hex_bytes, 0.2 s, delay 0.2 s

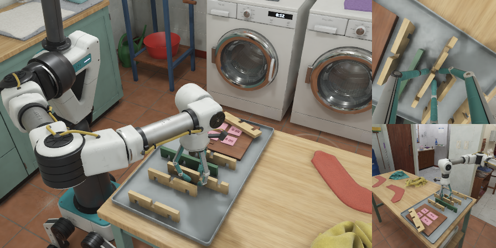R -2 828 769, 0 100 0, -49 0 -87, 29, tips 0 -21 199, 18 10 199, -18 10 199. Base. Camera 857, -2 62 78, 100 4 0

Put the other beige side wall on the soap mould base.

800800800800800800E348008038077E67F280081A7F2800800800800
